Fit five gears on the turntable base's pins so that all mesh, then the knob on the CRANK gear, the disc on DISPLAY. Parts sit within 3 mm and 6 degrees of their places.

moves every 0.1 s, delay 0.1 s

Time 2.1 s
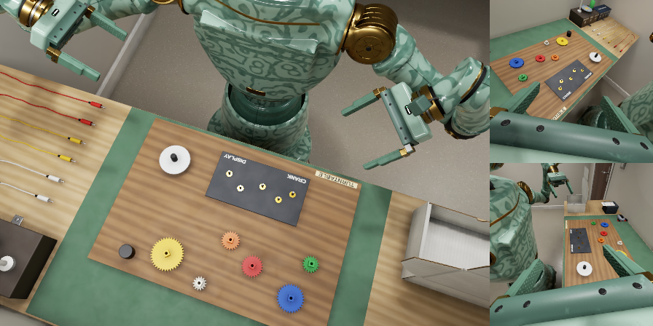C569 R432654363582547468474480405110e379691415 L553673326425564481472495596110e630699353

hold
R501499500
R502498500499499499500
R504496498497497497500e501501498
R507493497496496496500e501501497 L500499501
R509490495495495494500e501501495
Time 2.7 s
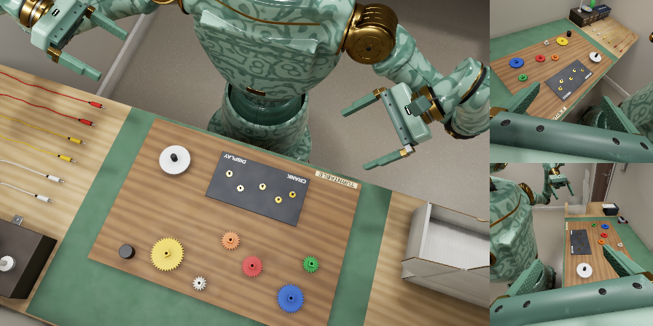C569 R433653362584545469476479405110e379692415 L553673326425564481472495596110e630699353

R512486494493494491500e502502492
R514483492492492489500e502503491
R515478492491492486500e503503490
R516474491490492483500e503504489
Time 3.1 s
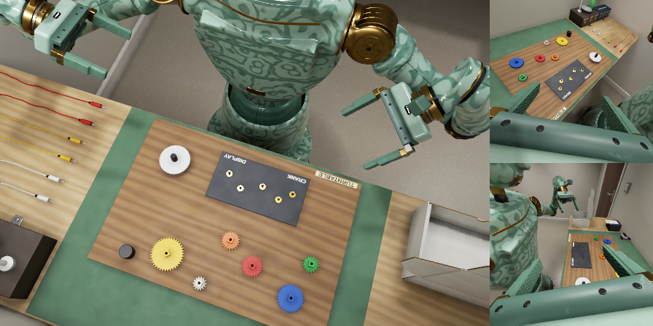C569 R438648360591532473482473405110e380692412 L553673326425564481472495596110e630699353

R515470490490492481500e504504487
R514465487490493478500e505504485
R512461485491494475500e506503484
R509459482493495472500e506504483
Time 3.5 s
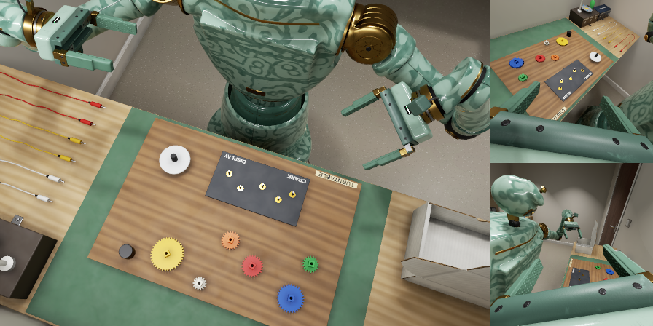C569 R444636355598503482484465408110e381693406 L553673326425564481472495596110e630699353

R503457476497497470500e507503482
R499457470500500468500e508503481
R495460462504502468500e508502480
R491467453508504468500e509502479
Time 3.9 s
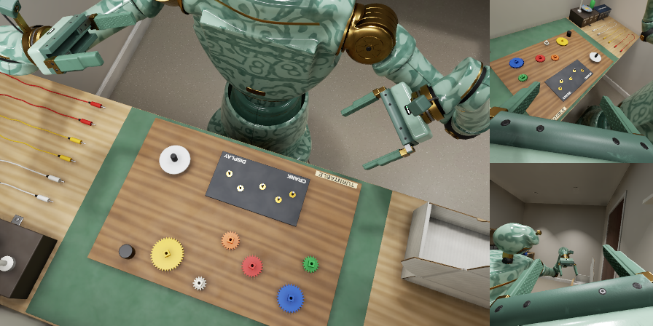C569 R447618345592462488475469408110e384694398 L553673326425564481472495596110e630699353

R489475443514507469500e510501479
R490487434519509472500e511500479
R493500427524510476500e512499478
R497513422528511480500e512497478
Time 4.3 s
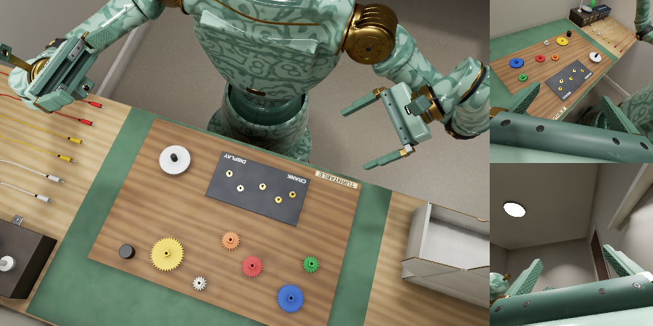C569 R443607322567431471460501408110e389694389 L553673326425564481472495596110e630699353

R501524423530513485500e511494479
R504533427532514491500e511490479
R507539433532515497500e511487479
R510544442533514503500e511484479
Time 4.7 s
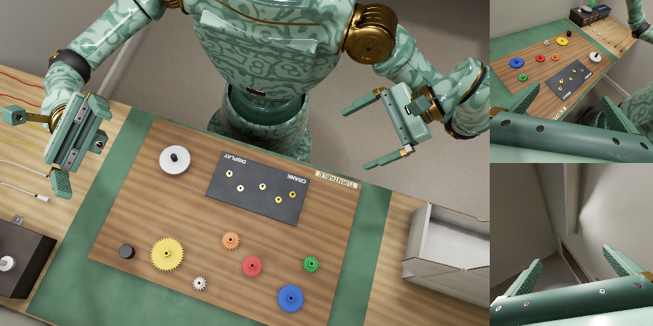C569 R444616290544440433451546426110e394691380 L553673326425564481472495596110e630699353

R513548451533512508500e510482480
R516553462533510512500e510481482
R517556472532508515500e511480483
R518556483532505517500e511479484
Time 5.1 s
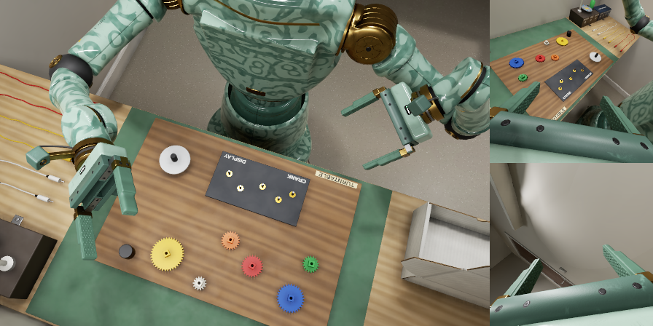C569 R450636268533481408435566463110e399684372 L553673326425564481472495596110e630699353

R516555492531503519500e511479485
R512551500529501521500e511480487
R508545507527499521500e510480489
R503539513525498520500e509480490
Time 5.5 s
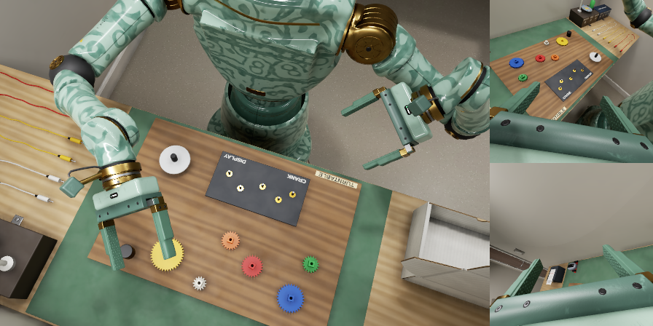C569 R457659264527530409416554493110e404676365 L553673326425564481472495596110e630699353

R499533516524498518500e509482491
R496526517522497517500e509482492
R495520518520496516500e508483494
R494515518517496514500e508485494
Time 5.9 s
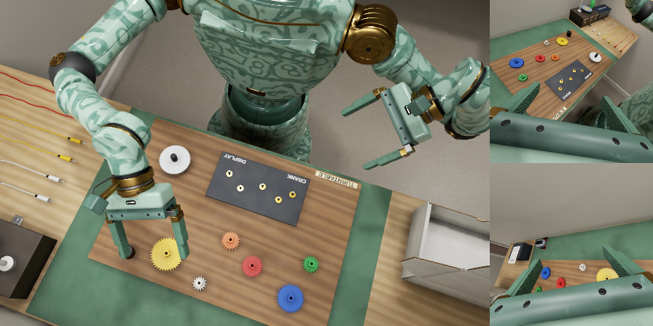C569 R457674269516565426405529504110e407669362 L553673326425564481472495596110e630699353

R494511517515496513500e507487496
R494508515513497511500e506489497
R494505512510497509500
R495504510508497507500
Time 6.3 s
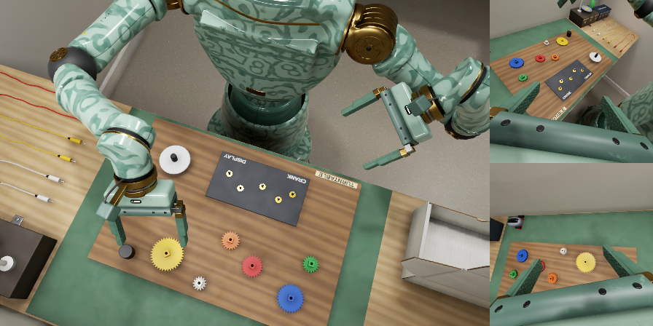C569 R455679276506581442400509503110e410663360 L553673326425564481472495596110e630699353

R496502508506498505500
R498500506504499504500
R499500503502499502500
hold
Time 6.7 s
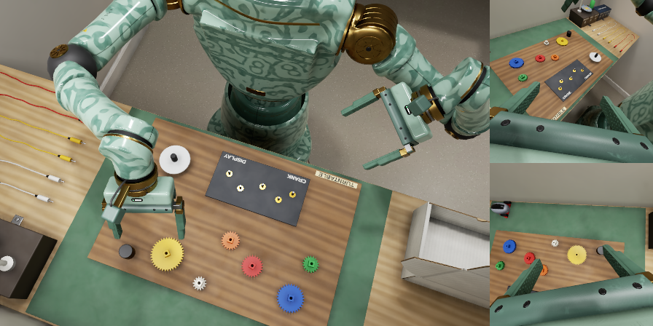C569 R453680280500586450400501500110e411661360 L553673326425564481472495596110e630699353

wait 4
R500499501
hold
hold
hold
B500502500
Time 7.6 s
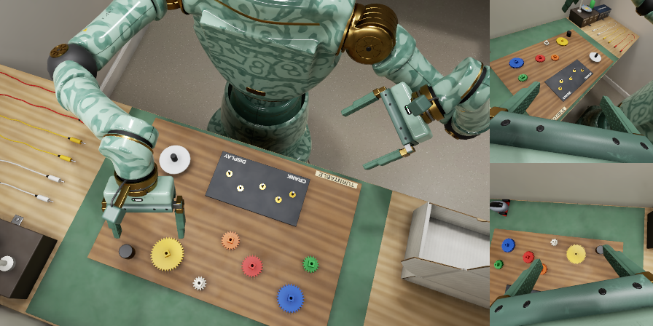C569 R453680280500587450400500500110e411660360 L553673326425564481472495596110e630699353

B499508499
R501499501 B498517498
B498527496
B497536495
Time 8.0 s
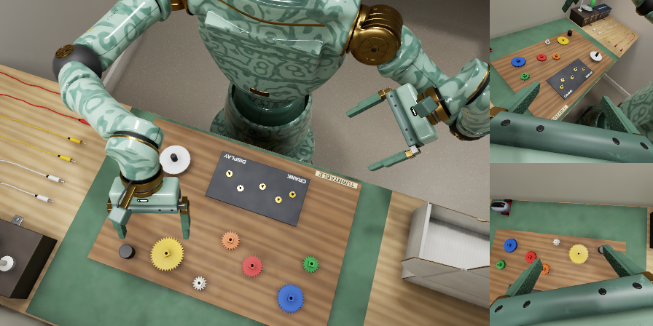C569 R457680279500587450400500500110e414660359 L557673325425564481472495596110e633699352

B496543494
B496548494
B496552494
B496554493
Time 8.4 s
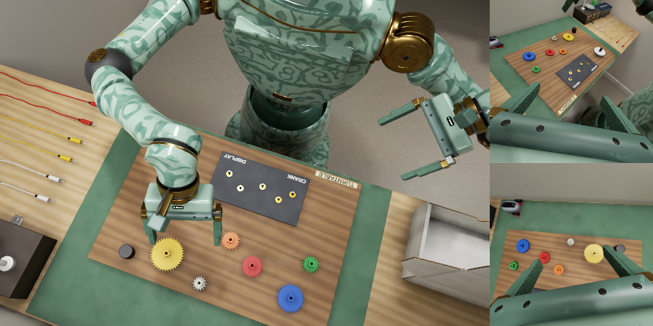C569 R472680276499587450400500502110e430660357 L574673320425564482474495596110e648699346

B495555493
B495553493
B496550494
B497544494
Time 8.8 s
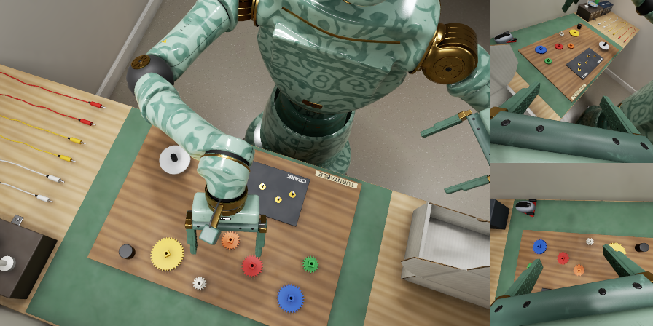C569 R492680272498587450400500504110e451660354 L594673314425564484476495597110e669699338

R499500500 B497538495
B497530496
B498520498
B499510499
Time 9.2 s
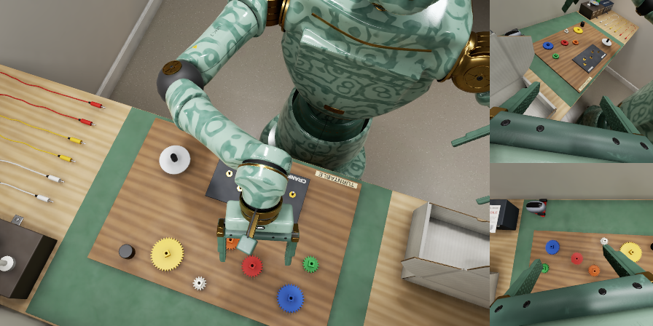C569 R504680268497587450400500505110e466660351 L607673309424564485477495597110e683699332

hold
hold
hold
hold
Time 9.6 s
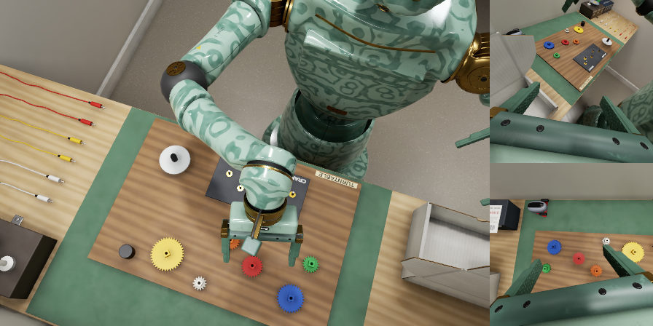C569 R505680268497587450400500505110e468660350 L608673309424564485477495597110e686699331

R500505501500504500460
R498512501499508500460
R497520501499512500460
R496527502499515501460
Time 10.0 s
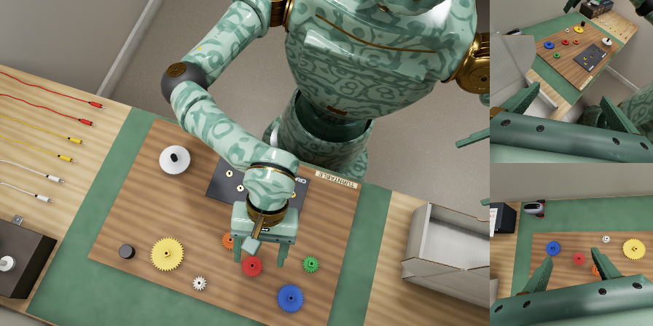C569 R505684268494586450401500513069e468661350 L608673309424564485477495597110e686699331

R497531502499517501500
R497531502499517501500
R498530502499515500500
R498528502499512500500
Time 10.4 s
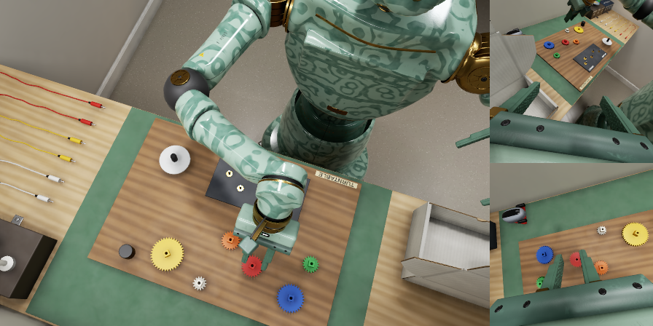C569 R503697269481586452407500536030e469665350 L608673309424564485477495597110e686699331

R498526502499510500500
R499524502500508501500
R499523501500506501500
R499523501500504500500
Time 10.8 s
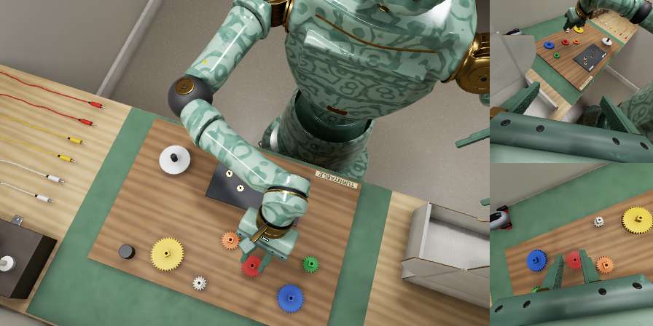C569 R503708269474585455413500549030e470670349 L608673309424564485477495597110e686699331

R499519501
R500514501
R500507501
hold
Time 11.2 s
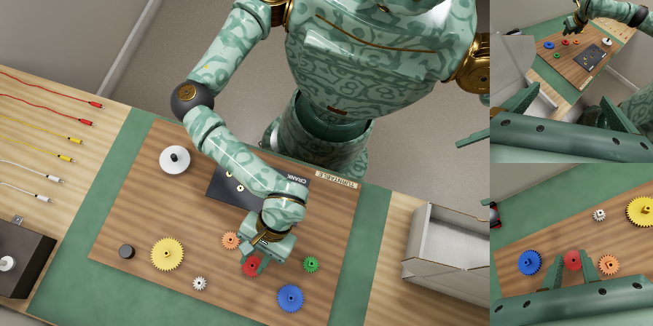C569 R502716269473585455414500551030e470674349 L608673309424564485477495597110e686699331

R500500501
hold
R500501500
R500505500500501500500
R501510500
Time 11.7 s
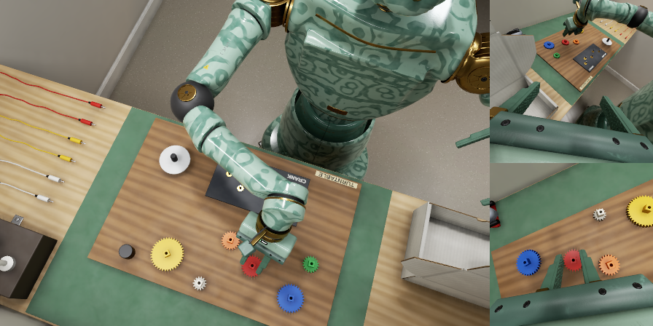C569 R502716269473585455414500551030e470675349 L608673309424564485477495597110e686699331

R501516501499502500500
R500520501499502500500
R501519501500502500500
R501514500
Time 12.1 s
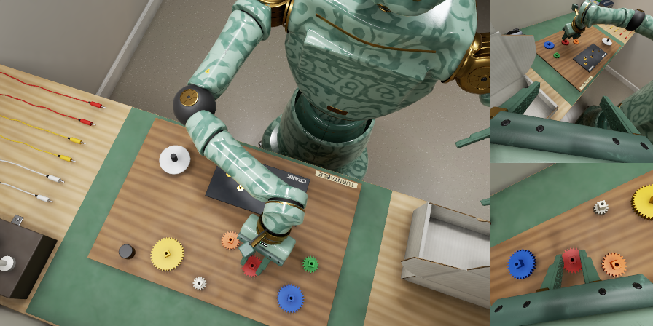C569 R502724269472585456416500554030e471679349 L608673309424564485477495597110e686699331

R500507500
hold
hold
R501499501499500500470
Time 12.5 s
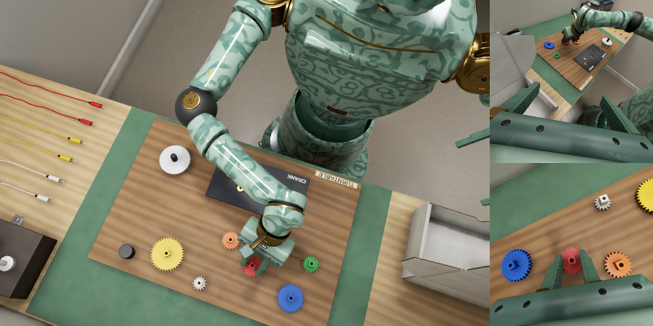C569 R502727269471585456416500554030e472681349 L608673309424564485477495597110e686699331

hold
R500500500500500500500
hold
R500499500
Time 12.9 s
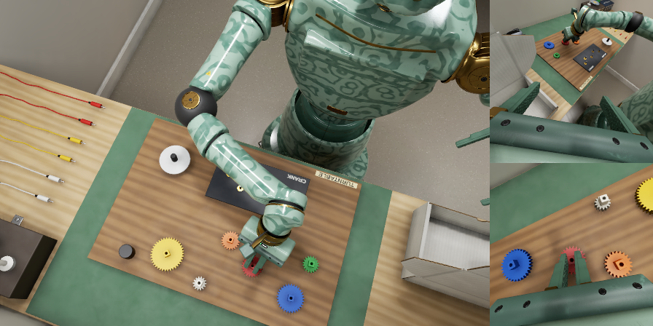C569 R502727269471585456416500554013e472681349 L608673309424564485477495597110e686699331

R500494501
R500487501
R502476504500499500500
R505468508500498500500
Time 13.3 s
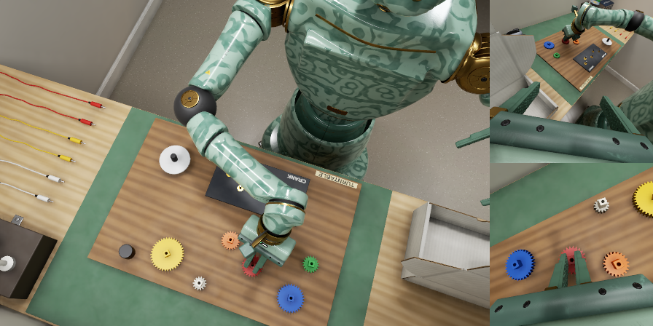C569 R502723269472585456416500554013e471679349 L608673309424564485477495597110e686699331

R512469521500494500500
R519477533500489500500
R524487541501486500500
R526493544501486500500
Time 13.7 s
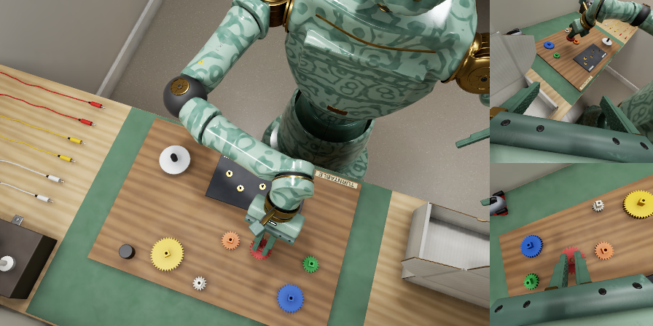C569 R508712279477584452410501544013e467673351 L608673309424564485477495597110e686699331

R526498545501486500500
R526500545501485500500
R525502543501486500500
R524503540501487500500
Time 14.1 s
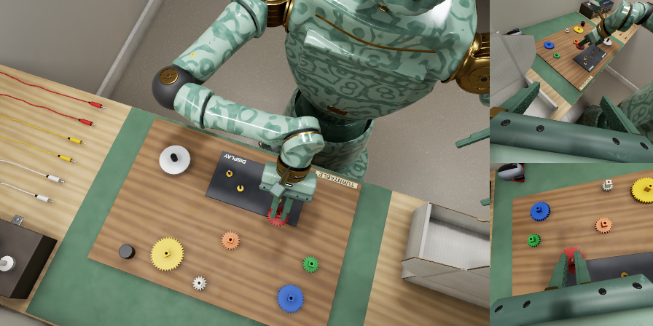C569 R519711298487584448403500524013e461672356 L608673309424564485477495597110e686699331

R519504533501489500500
R515505525501492499500
R511508518501494499500
R508510514501496500500
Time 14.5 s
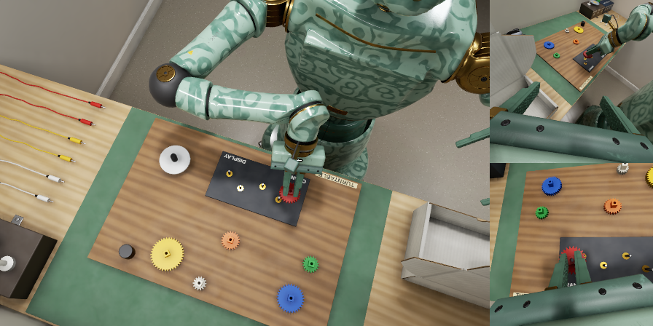C569 R526713311495585447401500510013e459672357 L608673309424564485477495597110e686699331

R505511509500498500500
R502510504500499500500
R500507501
hold
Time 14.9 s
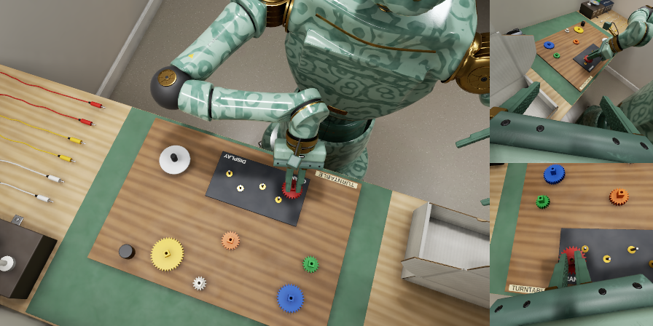C569 R527717314496585448400500507013e459675358 L608673309424564485477495597110e686699331

hold
hold
R503500498
R505501497499500500500
R504502498
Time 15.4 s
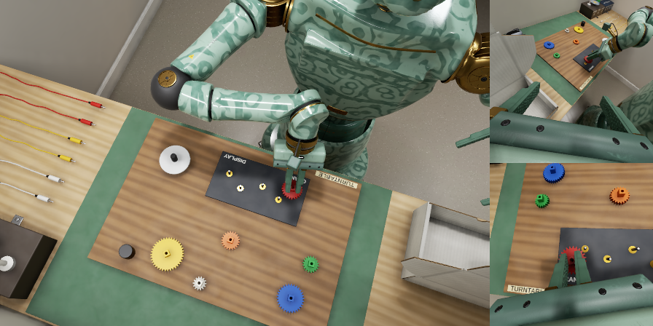C569 R528718313496585448400500507013e459675357 L608673309424564485477495597110e686699331

R502503500
R500506500
R500508500
R500509501
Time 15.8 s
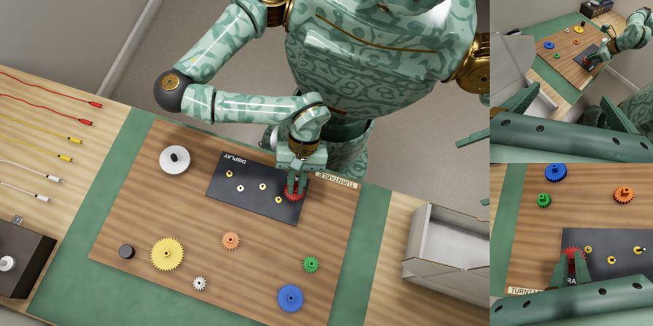C569 R529719313496585447400500507013e460677357 L608673309424564485477495597110e686699331

R500510501
R500510500500499499500
R500507501
R501504501500500500500
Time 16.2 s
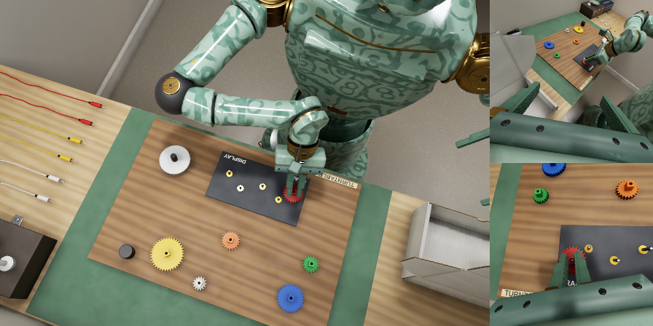C569 R529724312497585447400500507013e460680358 L608673309424564485477495597110e686699331

hold
hold
hold
R500500500500500500510
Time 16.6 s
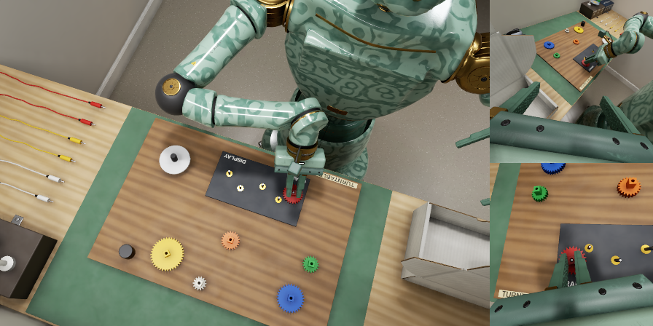C569 R529725313496585447400500507013e460681358 L608673309424564485477495597110e686699331

R500500500500500500509
hold
R500499501
R500498501
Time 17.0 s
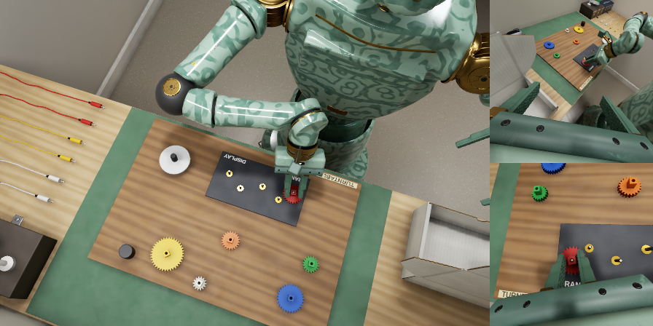C569 R529725312496585447400500507022e460681358 L608673309424564485477495597110e686699331

R500493500
R499486499500500500508
R493476493500502500500
R484471486500504500500
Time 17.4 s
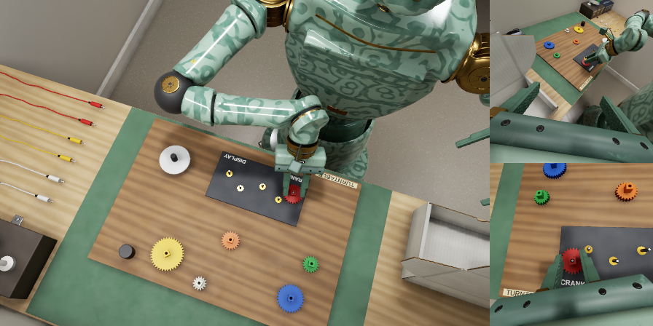C569 R528721312496585447400500507030e460679357 L608673309424564485477495597110e686699331

R472477476500506500500
R463487467499507500500
R459494463499508500500e492507510
R459498463499508500500
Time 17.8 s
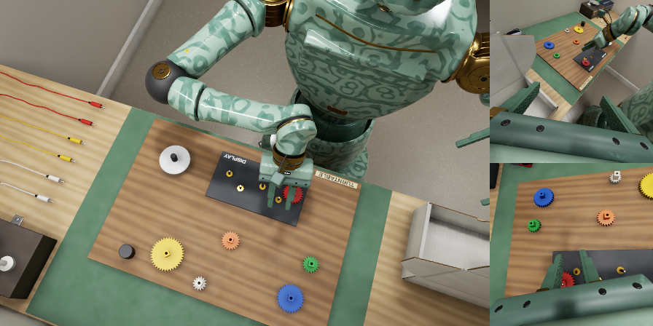C569 R516713300492585447401500516030e456673360 L608673309424564485477495597110e686699331

R459500463499509501500
R458500463499509501500
R459500463498509501500
R459501463498508501500
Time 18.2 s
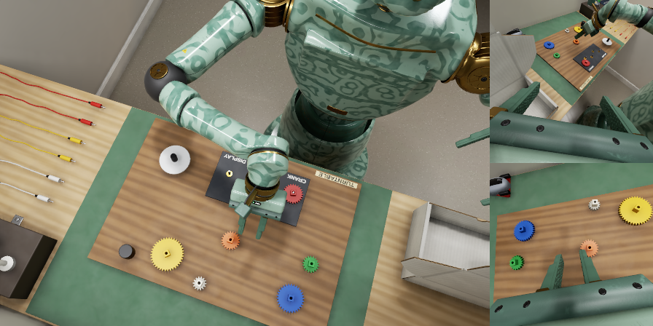C569 R499712284485584448404500528030e455676362 L608673309424564485477495597110e686699331

R458501463499508501500
R459501464499509501500
R464503467498508501500
R469504471498507501500
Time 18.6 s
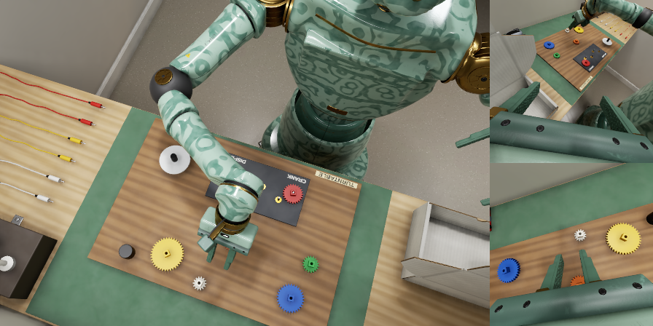C569 R482713268478584450408500540030e458677359 L608673309424564485477495597110e686699331

R475507478499505500500
R482510484499504500500
R490513491
R496513496
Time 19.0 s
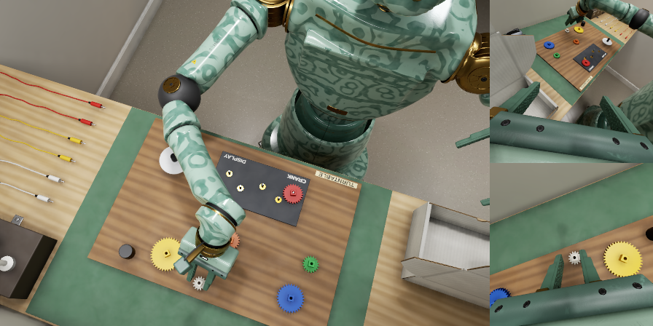C569 R472716260475583451411501546030e463678355 L608673309424564485477495597110e686699331

R499508499
hold
R501500501
hold
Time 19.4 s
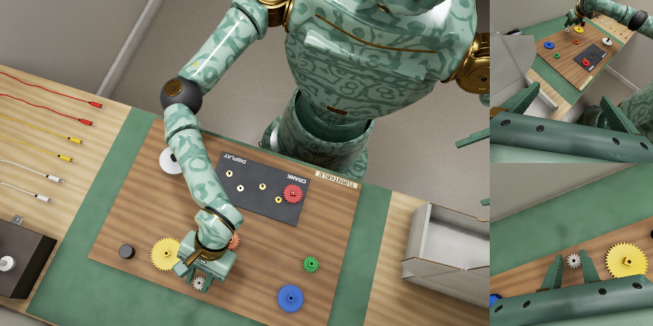C569 R472719259475583451411501546030e463680355 L608673309424564485477495597110e686699331

hold
R500502500
R500506500
R500512501
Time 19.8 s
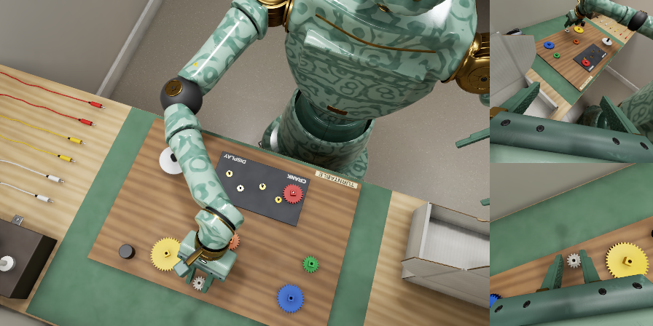C569 R472720259474583451411500546030e463680355 L608673309424564485477495597110e686699331

R500515501
R500512501500500501500
R500508501
R501504501
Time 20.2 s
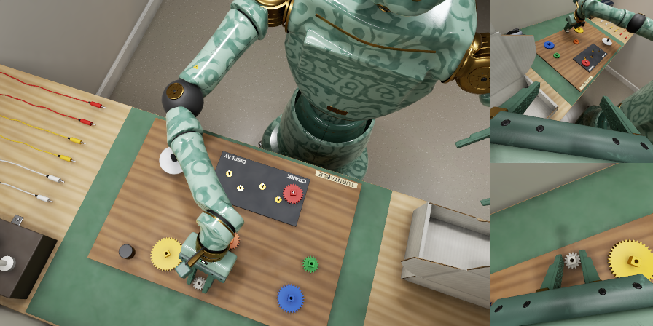C569 R472726259474583451411499546030e464683355 L608673309424564485477495597110e686699331

hold
hold
R500499500500500500470
hold
hold
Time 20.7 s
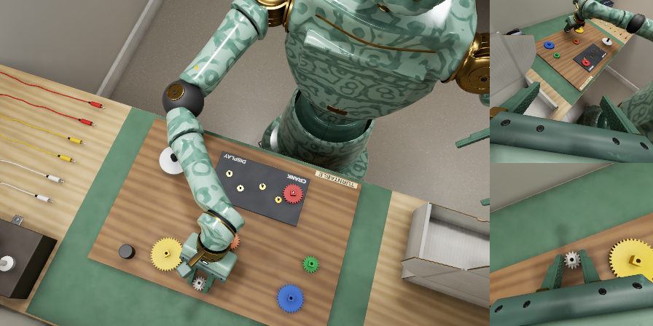C569 R472727259474583451411499546028e464683355 L608673309424564485477495597110e686699331

hold
R500496501
R500490501
R502480503
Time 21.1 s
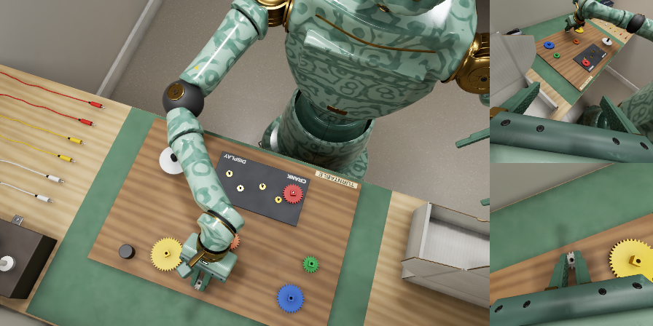C569 R472726259474583451411499546013e464683355 L608673309424564485477495597110e686699331

R506469506500499500500
R515466515500496500500
R526473527500493500500
R534484535500491500500
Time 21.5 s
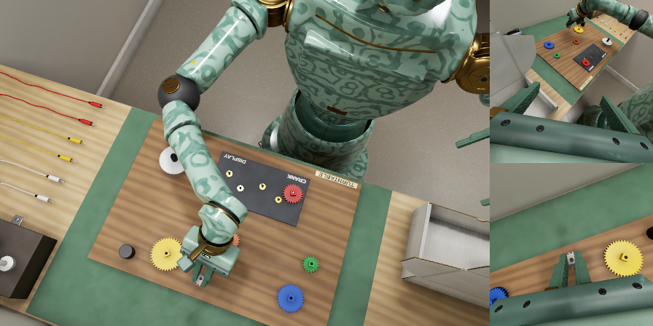C569 R475715262475583450410500544013e461679356 L608673309424564485477495597110e686699331

R538493538501490499500
R540499539501489499500e487497514
R540501539501489499500
R539501540501489499500
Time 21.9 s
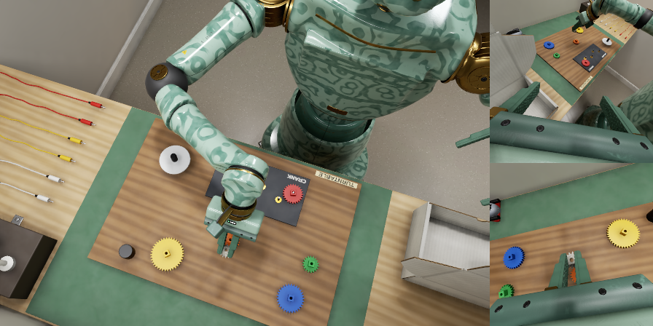C569 R490711277482582446405500531013e455677363 L608673309424564485477495597110e686699331

R539500540501489500500
R539501539501489500500
R538502538501490500500
R534503534501491499500
